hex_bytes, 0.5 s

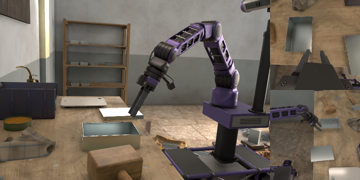R 5 241 819, -43 88 -17, -17 10 98, 38. Camera 317, 1 19 98, 100 -6 0

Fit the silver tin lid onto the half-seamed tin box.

675B366BEB1EAB8C6F87A
